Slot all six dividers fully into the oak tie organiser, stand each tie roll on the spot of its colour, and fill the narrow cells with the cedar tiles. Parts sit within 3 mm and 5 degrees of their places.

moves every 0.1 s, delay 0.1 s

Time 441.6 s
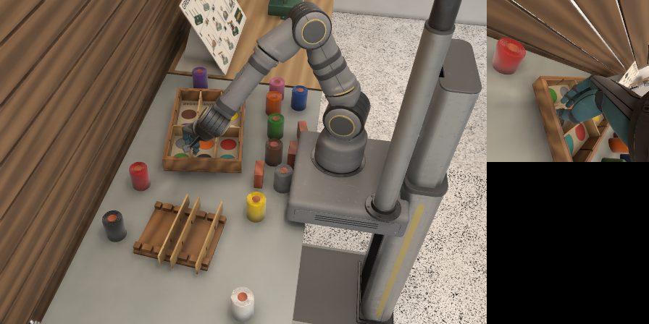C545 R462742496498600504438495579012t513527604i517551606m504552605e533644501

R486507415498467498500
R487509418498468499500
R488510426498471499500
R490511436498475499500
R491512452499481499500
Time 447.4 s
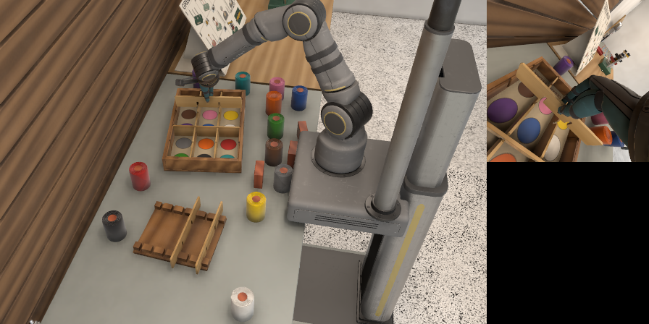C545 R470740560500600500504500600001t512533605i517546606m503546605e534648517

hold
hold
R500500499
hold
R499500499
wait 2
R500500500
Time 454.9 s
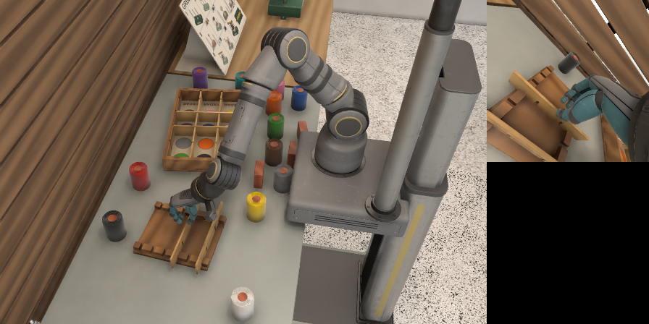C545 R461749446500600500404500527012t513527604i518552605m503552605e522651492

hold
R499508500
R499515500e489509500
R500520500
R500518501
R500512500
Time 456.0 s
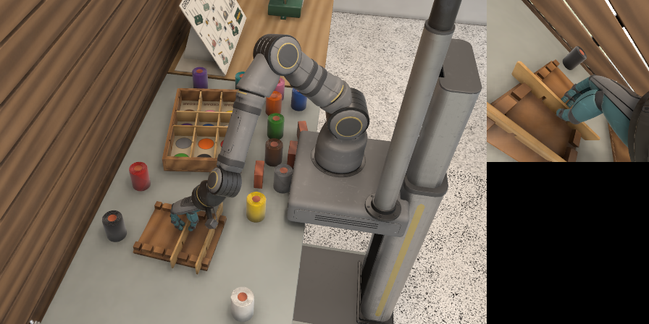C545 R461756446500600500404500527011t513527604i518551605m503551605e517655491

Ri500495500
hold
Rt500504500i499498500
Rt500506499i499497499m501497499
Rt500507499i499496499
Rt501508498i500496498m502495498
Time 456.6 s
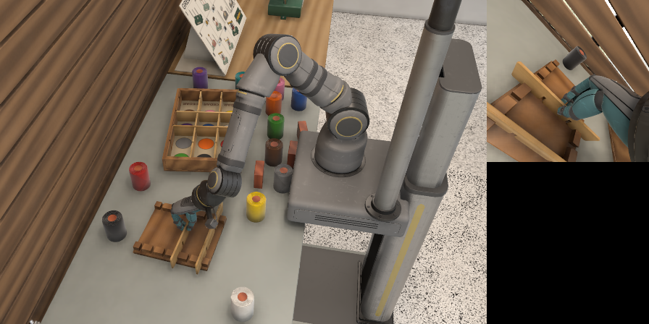C545 R461756446500600500404500527002t512532605i517546606m504546606e517655491

Ri500495498
Rt501509496m500494497
hold
hold
hold
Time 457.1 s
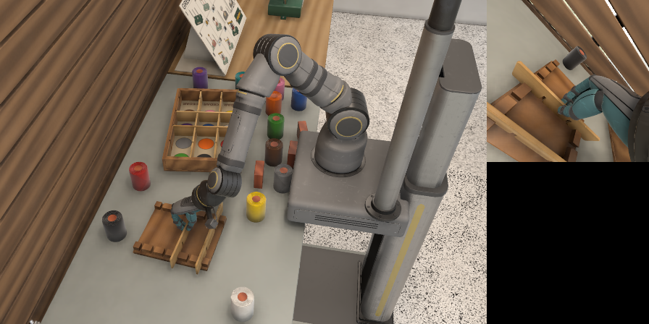C545 R461756446500600500404500527001t513532604i518546605m504546605e517655491

R500489501
R500477501
R500467502
R500466505500502500500
R501470516500508500500
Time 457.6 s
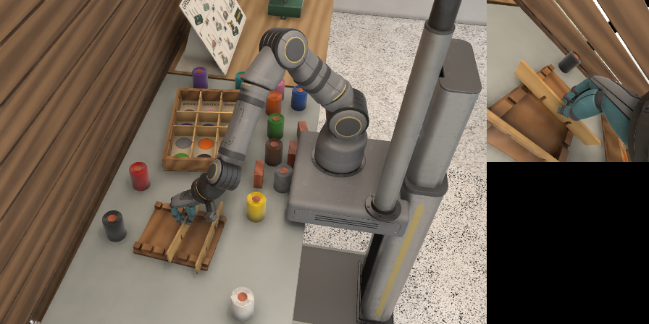C545 R461748446500600500404500527001t513532604i518546605m504545605e521652492

R502475531500515500500
R504481552500525500500
R506485567500532500500
R507488578500538500500
R507491582500540499500
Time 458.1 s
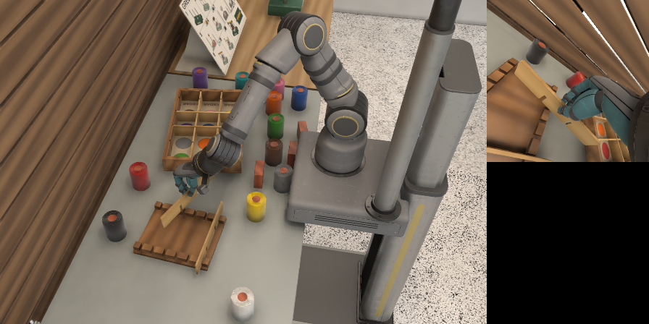C545 R463739465500600499416500555001t513532604i518546605m504545605e531645496

R507494585501541499500
R507497585501541499500
R507499584501541500500
R507501582501540500500
R506503574501536500500
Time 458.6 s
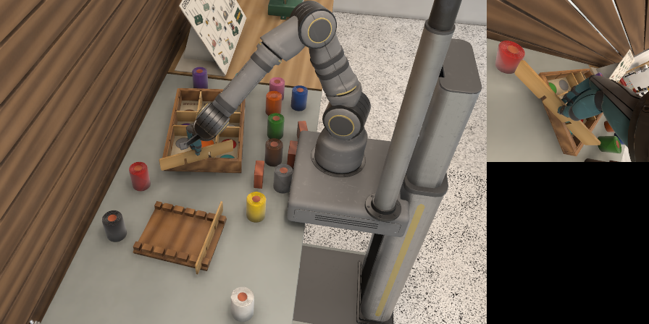C545 R466737501500600500463500593001t513532604i518546605m504545605e537642500

R506505564500531500500
R504507548500524500500
R503508534500517500500
R502507518501509500500
R501503508
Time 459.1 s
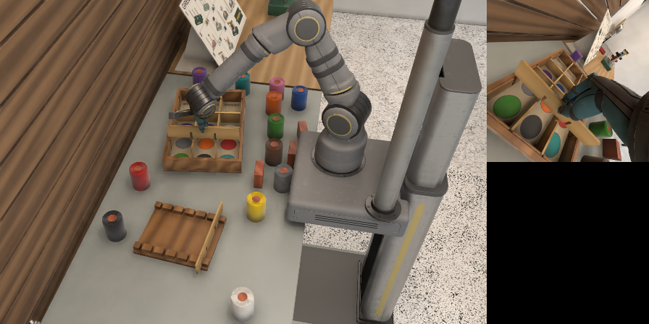C545 R469739524500600499502501600001t513532604i518546605m504545605e533645507

hold
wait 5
R500500499
hold
hold
hold
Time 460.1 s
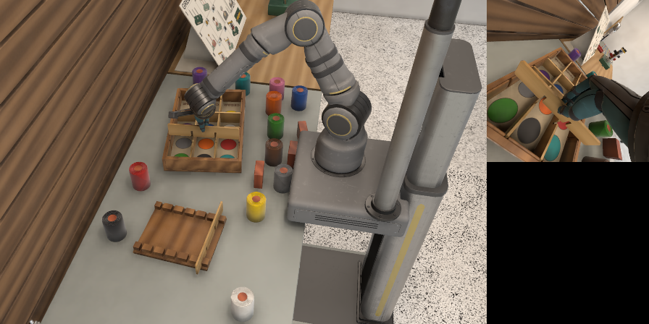C545 R469740525500600500504500600001t513532604i518546605m504545605e533645507

hold
R500502501501498502500
R501503501502496505500
R501504501503495507500
R502504500503495507500
R501506500
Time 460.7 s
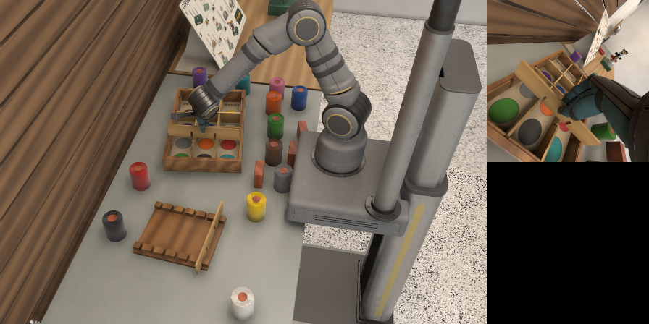C545 R469740525495600502500498600001t513532604i518546605m504545605e534644507

R501508500501498502500
R500508500
R500508500
R500508500
R500507501
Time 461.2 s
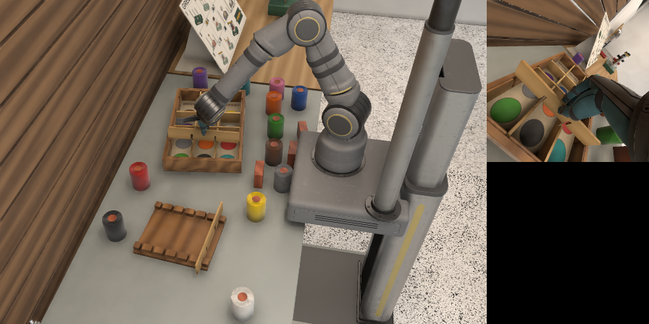C545 R469743525491600504497496600001t513532604i518546605m504545605e533645506

R501505501
R502503500
R502503500500500498500
R500504500500500496500
R498505500500500494500
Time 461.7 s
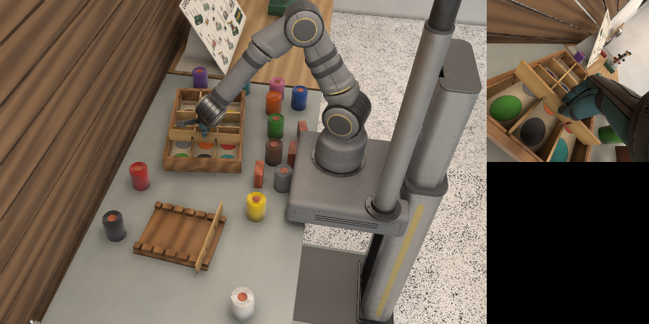C545 R470746525492600504497496600001t513532604i518546605m504545605e532645507

R498505500500500494500
R498505500
R498505501
R499507501
R499510500
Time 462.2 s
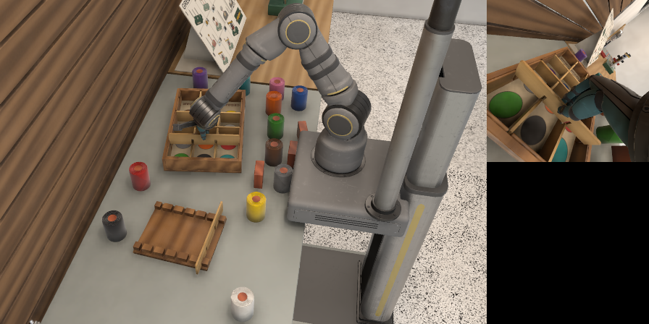C545 R469748525499600504497496600001t513532604i518546605m504545605e528648508

R499513500
R500514500
R500514500
R500512500
R500509500
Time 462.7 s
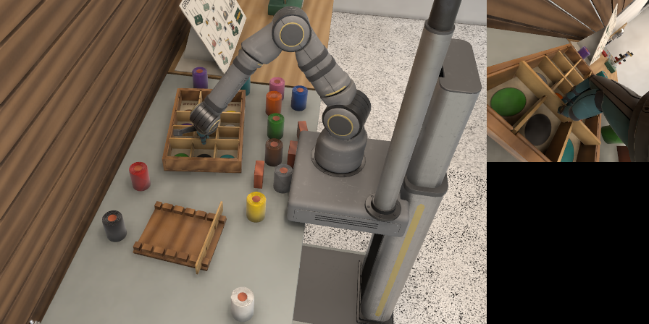C545 R469754525499600504497496600001t513532604i518546605m504545605e525651509

R500506500
hold
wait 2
Rt499500500i500499500m500501500
R500499500t500499500i500499500m500499500
R500491500i500501500m500501500
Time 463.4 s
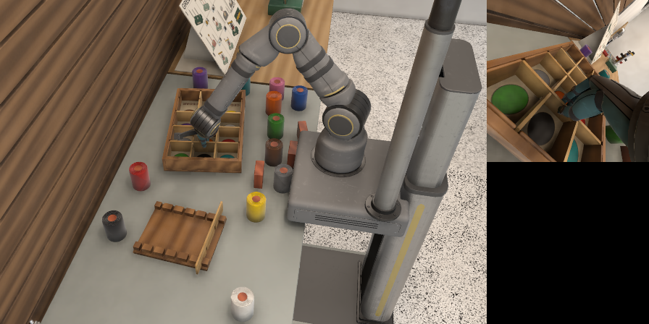C545 R469756525498600504497496600001t513532604i518546606m504545605e524651509

R500481499500499499500t500499500i500501500m500501500
R500472490500496499500t500498500i500502500m500502500
R500469478500491500500t500497500i500503500m500503500
R497473459499483500500i500504500m500504500
R493479443499476500500t500498500
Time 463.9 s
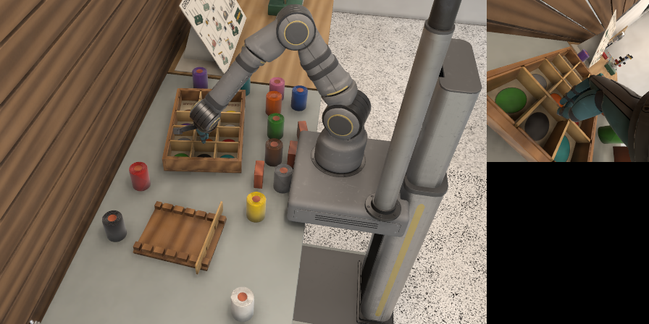C545 R469748522499600504492496600006t513529605i518549606m504548605e529647507

R487486430499470499500
R485492424499468499500t500499500m500501500
R488496421499466499500
R495500420499466499500e494503489
R507503421499465499500
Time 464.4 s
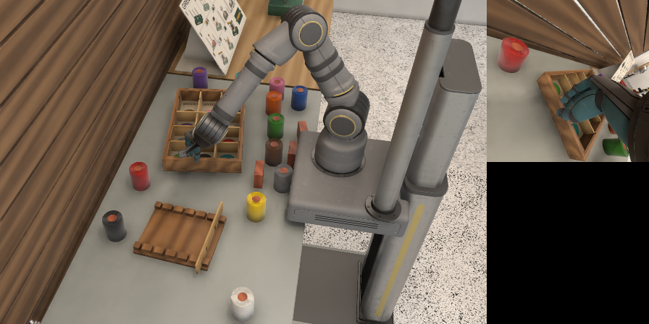C545 R464741490499600502448498585012t513527605i518552606m504551605e531645499

R518505423499466499500
R527507426499466499500
R530509430499468499500
R527511437499471499500
R521511446499475499500
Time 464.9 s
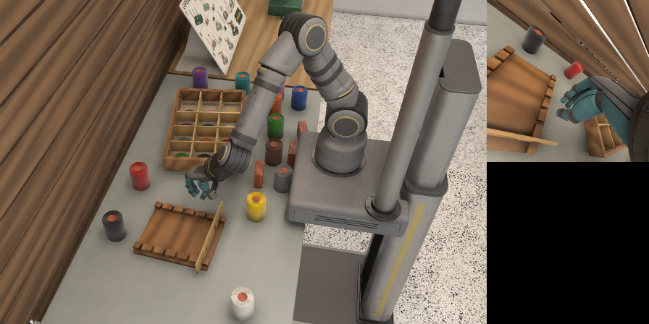C545 R472744457499600501413499549012t513527605i518552606m504551605e531645493

R514512459499481499500
R508511471499486499500
R503508484
R501504493500497500500
hold
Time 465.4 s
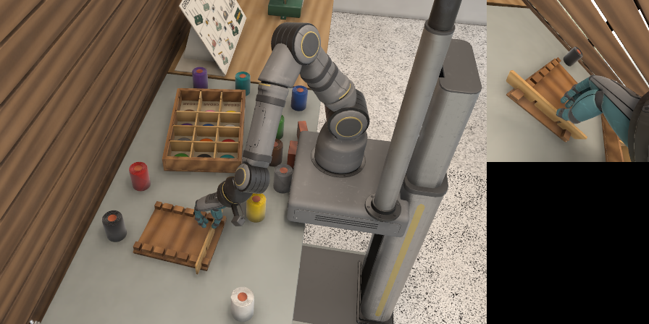C545 R477749442500600500404500527012t513527605i518552606m504551605e526648489

hold
hold
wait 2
R499499502
hold
hold
